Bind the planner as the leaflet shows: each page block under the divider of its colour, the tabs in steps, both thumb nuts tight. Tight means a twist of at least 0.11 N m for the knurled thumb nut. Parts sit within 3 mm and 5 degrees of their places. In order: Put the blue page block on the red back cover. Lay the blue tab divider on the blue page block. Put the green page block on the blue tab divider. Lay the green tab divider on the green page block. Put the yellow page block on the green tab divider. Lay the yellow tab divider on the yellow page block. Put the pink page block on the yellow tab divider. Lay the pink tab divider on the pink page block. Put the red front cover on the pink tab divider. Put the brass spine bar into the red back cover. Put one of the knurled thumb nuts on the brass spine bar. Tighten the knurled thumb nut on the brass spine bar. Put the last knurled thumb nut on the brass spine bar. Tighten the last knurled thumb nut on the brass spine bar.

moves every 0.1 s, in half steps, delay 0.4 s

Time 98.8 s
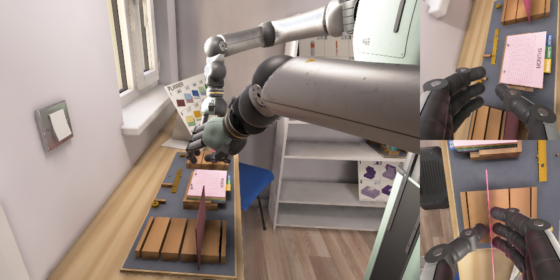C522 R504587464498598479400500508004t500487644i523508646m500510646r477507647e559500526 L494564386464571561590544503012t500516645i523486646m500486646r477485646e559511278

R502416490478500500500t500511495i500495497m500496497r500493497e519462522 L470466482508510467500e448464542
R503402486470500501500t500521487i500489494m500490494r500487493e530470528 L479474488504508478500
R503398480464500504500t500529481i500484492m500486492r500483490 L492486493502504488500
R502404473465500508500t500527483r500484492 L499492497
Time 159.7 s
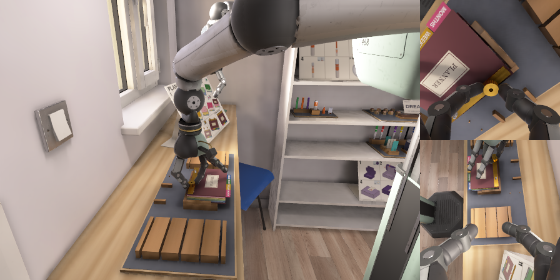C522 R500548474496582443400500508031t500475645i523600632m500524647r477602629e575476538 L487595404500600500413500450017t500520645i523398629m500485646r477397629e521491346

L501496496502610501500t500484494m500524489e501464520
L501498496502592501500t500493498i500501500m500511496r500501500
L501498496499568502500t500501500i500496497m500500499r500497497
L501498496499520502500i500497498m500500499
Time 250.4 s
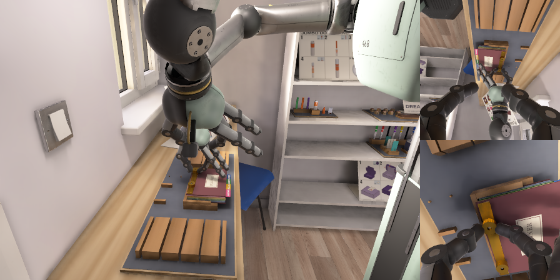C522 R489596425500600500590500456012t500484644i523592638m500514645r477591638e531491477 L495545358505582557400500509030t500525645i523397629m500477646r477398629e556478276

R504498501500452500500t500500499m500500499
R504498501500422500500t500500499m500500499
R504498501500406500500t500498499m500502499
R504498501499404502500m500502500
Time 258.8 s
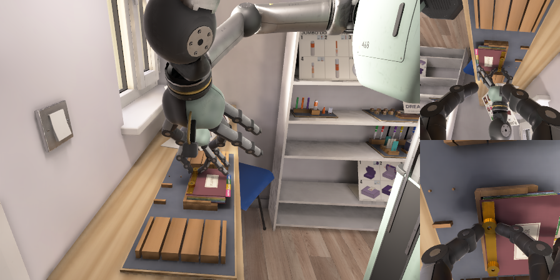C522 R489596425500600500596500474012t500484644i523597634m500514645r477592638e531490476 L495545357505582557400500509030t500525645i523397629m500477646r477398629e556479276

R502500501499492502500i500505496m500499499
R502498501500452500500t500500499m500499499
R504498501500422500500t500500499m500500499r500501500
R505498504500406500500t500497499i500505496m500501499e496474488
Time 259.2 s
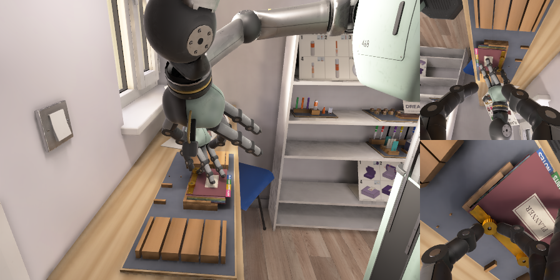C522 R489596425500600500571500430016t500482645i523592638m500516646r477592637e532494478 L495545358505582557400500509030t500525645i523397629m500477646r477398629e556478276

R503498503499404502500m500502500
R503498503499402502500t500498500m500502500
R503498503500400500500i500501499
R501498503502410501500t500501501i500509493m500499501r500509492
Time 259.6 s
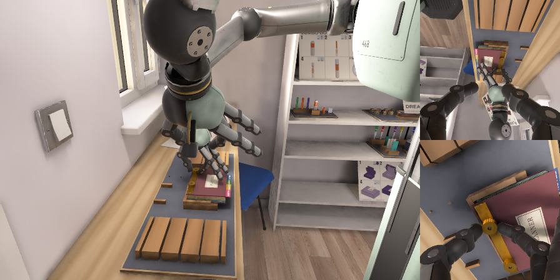C522 R489596425500600500597500474018t500481644i523593637m500517645r477594636e531490477 L495545358505582557400500509030t500525645i523397629m500477646r477398629e556478276

R502498501499432502500t500502501m500498501e497476484
R504498501500464500500t500503501m500497501r500508493
R503498503500508500500t500504500m500501500
R504500501500548500500t500501500m500496499
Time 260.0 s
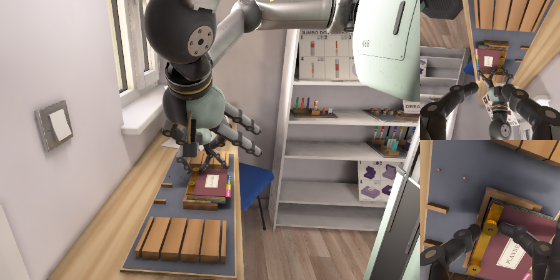C522 R489596425500600500590500545022t500479644i523594637m500519646r477595636e530484474 L495545358505582557400500509030t500525645i523397629m500477646r477398629e556478276

R502498501500578500500t500508497i500500499m500485494r500501499
R501498503500594500500t500517493i500497503m500472487r500498502
R502498501497600501500t500521490i500494505m500467482r500494504
R502498501499598502500i500494505m500470484r500493505
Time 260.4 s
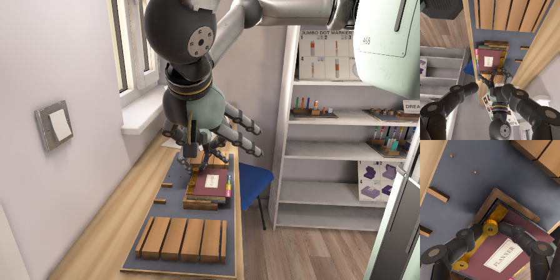C522 R489595425500600500590500544018t500482645i523601631m500518647r477600632e530484474 L495545357505582557400500509030t500525645i523397629m500477646r477398629e555477276

R501498503500598500500t500519491i500494505m500472485r500494505
R501498503499590497500t500511496i500498501m500484494r500499501
R503498503498570499500t500501500i500503498m500498500r500503498
R504498501500546500500t500499500m500501500r500504497
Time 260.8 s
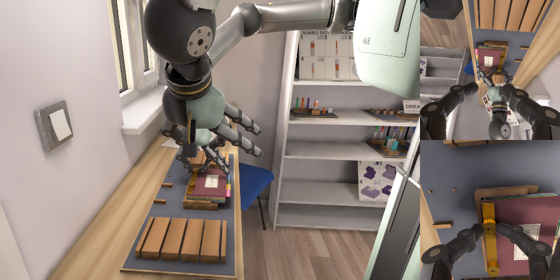C522 R489596425499600500596501473012t500484644i523595635m500514645r477594636e531490477 L495545358505582557400500509030t500525645i523397629m500477646r477398629e555477276

R503498499500522500500t500499500
Ri500504497m500500499
R502498501t500500499
Rt500498499m500502499
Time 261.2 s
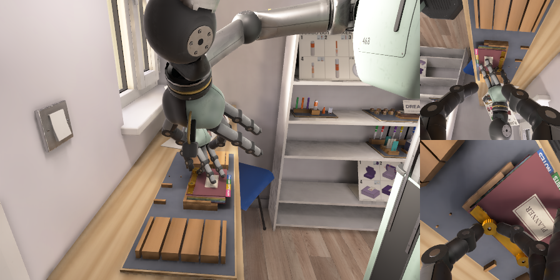C522 R489596425500600500569500428016t500482645i523593638m500516647r477595636e532495478 L495545358505582557400500509030t500525645i523397629m500477646r477398629e555477276

Rt500498499
R504498501499488502500t500498500
R504498501500470500500
R503498503500446500500i500503497m500501501r500503497
R505498504500424500500i500505496m500502501r500505496
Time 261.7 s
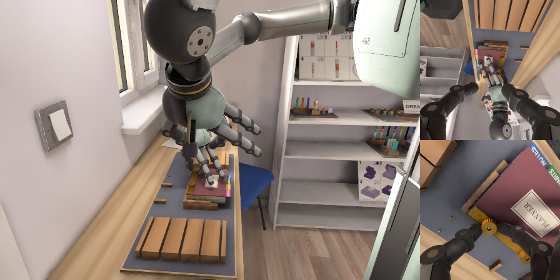C522 R489596425500600500568500426020t500480644i523596635m500518646r477596635e532495478 L495545358505582557400500509030t500525645i523397629m500477646r477398629e555477276

R505498504501414503500t500499501r500505495
R503498503501410503500
R504500501500408500500i500504496r500501499
R502498501500408500500r500503497e496470482
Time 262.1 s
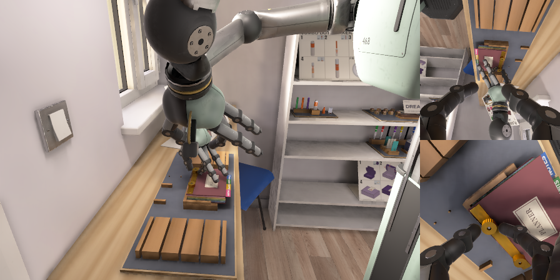C522 R489596425500600500586500450023t500479644i523597634m500519646r477597634e531492477 L495545358505582557400500509030t500525645i523397629m500477646r477398629e555477276

R501498503500422500500t500504500m500497500
R501498503500440500500t500505500m500496501
R503498503500466500500t500505500m500496500
R503498503500486500500t500505500m500495500
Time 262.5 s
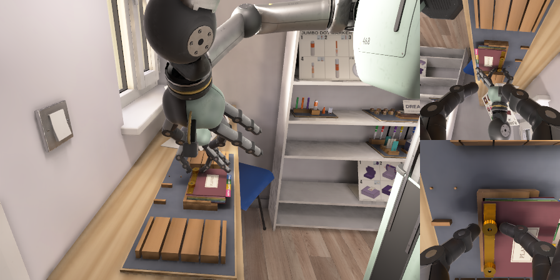C522 R490596425500600500599500516025t500478645i523600632m500520646r477599633e531487475 L495545358505582557400500509030t500525645i523397629m500477646r477398629e555477276

Rt500505500m500494500
Rt500506498m500490497r500503497
Rt500518491i500501499m500473486r500501499
Rt500528484i500498501m500459473r500498502
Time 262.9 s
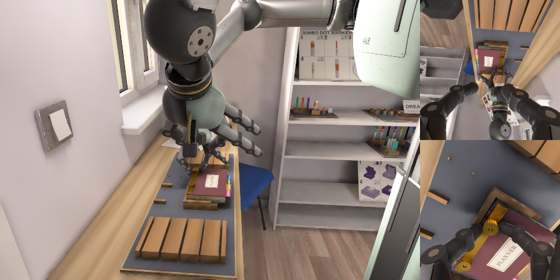C522 R489595425500600500585500552018t500482645i523598633m500518647r477599632e530484474 L495545357505582557400500509030t500525645i523397629m500477646r477398629e555477276

Rt500529483i500495504m500458471r500495504
R501498503t500530483i500495504m500457471r500494504
Ri500497502m500457470r500494504
Ri500498502r500495503
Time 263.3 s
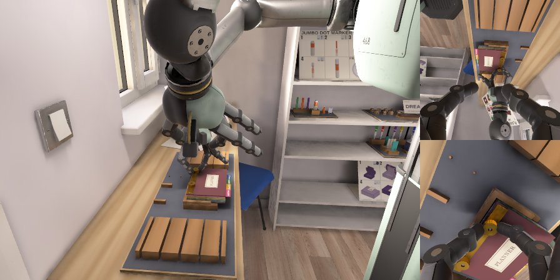C522 R489596425500600500585500552013t500484645i523596634m500515646r477597634e530484474 L495545358505582557400500509030t500525645i523397629m500477646r477398629e555477276

Ri500498501r500493504
hold
R503498503499502502500r500493504
R503498503499508502500r500494503
R503498503500512500500
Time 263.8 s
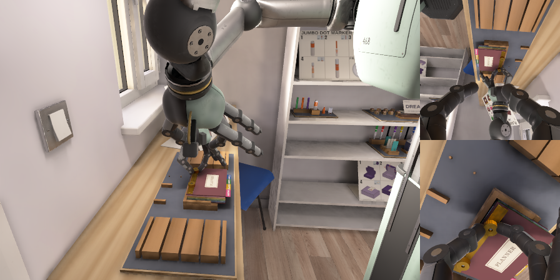C522 R489596425500600500585500552012t500485644i523590639m500515646r477589640e530484474 L495545358505582557400500509030t500525645i523397629m500477646r477398629e555477276

R503498503500520500500r500496502
R503498503500526500500r500496502
R503498503499534502500
R503498503499540502500
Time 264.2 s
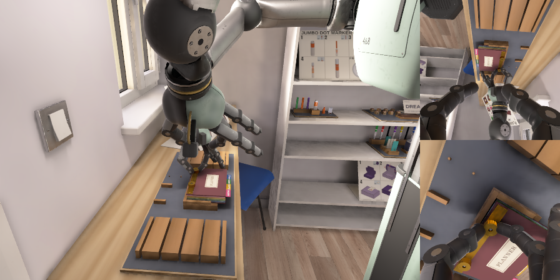C522 R489596425500600500588500548012t500485644i523585643m500515646r477581644e530485474 L495545358505582557400500509030t500525645i523397629m500477646r477398629e555477276

R503498503498542499500
R503498503498542499500
R504498501500540500500
R504498501500540500500
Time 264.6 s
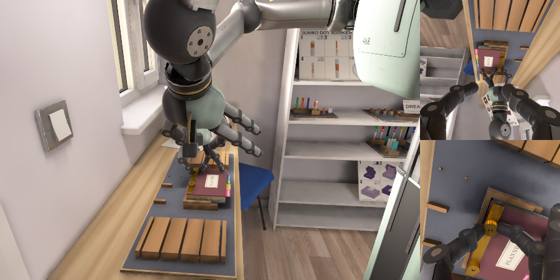C522 R489596425499600500597500525012t500485644i523585643m500515646r477578645e531487476 L495545358505582557400500509030t500525645i523397629m500477646r477398629e555477276

R504498501500542500500
R504498501500542500500
R504498501500542500500
R504498501500540500500
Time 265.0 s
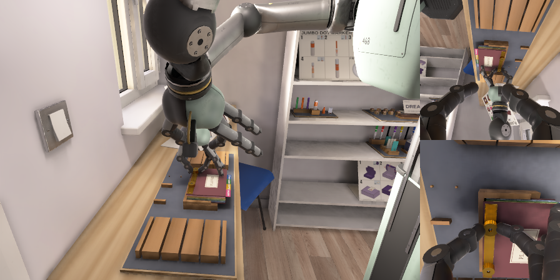C522 R489596425500600500600500494012t500485644i523585643m500515646r477578645e531489477 L495545358505582557400500509030t500525645i523397629m500477646r477398629e555477276

R504498501499530502500
R504498501499520502500
R504496501500514500500
R504498501500510500500
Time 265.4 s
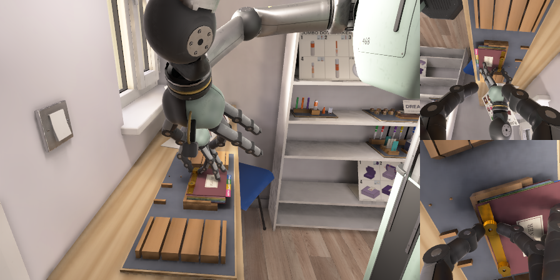C522 R489596426500600500593500464012t500485644i523585643m500515646r477578645e531492477 L495545358505582557400500509030t500525645i523397629m500477646r477398629e555477276

hold
R502498501500498500500
R502498501500496500500
hold
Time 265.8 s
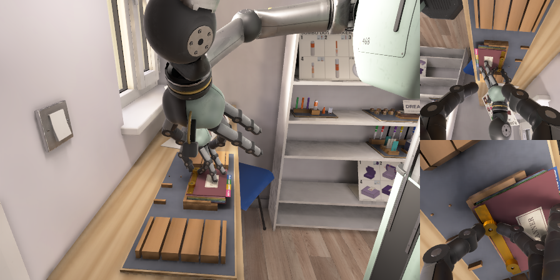C522 R489596426500600500588500453012t500485644i523585643m500515646r477578645e532493478 L495545358505582557400500509030t500525645i523397629m500477646r477398629e555477276

hold
hold
Rt500517492i500502499m500473487
R503498503500496500500t500502499i500501500m500497499
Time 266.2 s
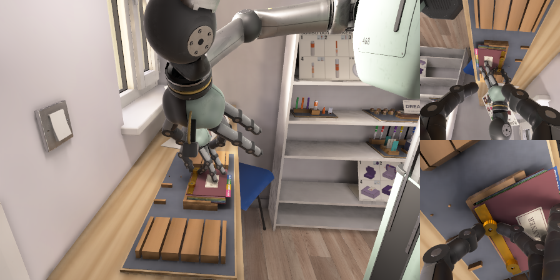C522 R489596425500600500589500454012t500485644i523585643m500515646r477578645e531493477 L495545358505582557400500509030t500525645i523397629m500477646r477398629e555477276

R503498503500492500500t500499500m500500501
R504498501499490502500m500501500
R504498501499490502500t500499500i500499500
R503498503500490500500i500499501m500500499
R504498501500490500500t500496499i500502499m500503499r500503499
R506496502500486500500m500504499
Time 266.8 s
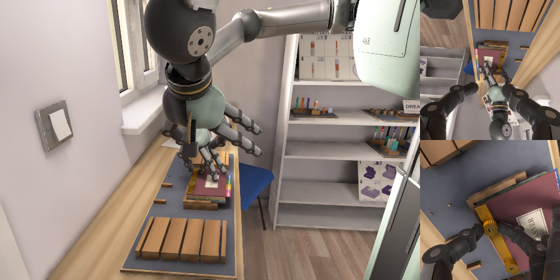C522 R489596425500600500591500457016t500483645i523585643m500517647r477578645e531493478 L495545357505582557400500509030t500525645i523397629m500477646r477398629e555477276

R507494503499470502500t500496500i500502499
R506496502499440502500t500498500i500503498m500502500r500504498
R503498503500418500500i500507495r500511493
R501498503500410500500t500499501r500515490
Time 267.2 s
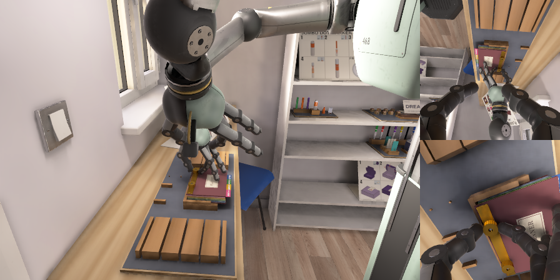C522 R490596425500600500594500465020t500481644i523586642m500518646r477579645e531492478 L495545358505582557400500509030t500525645i523397629m500477646r477398629e555477276

R502498501500418500500t500502501i500514488m500498501r500519486
R502498501499438502500t500503501m500496501
R503498503499460502500t500505500
R503498503500482500500t500505500m500495500
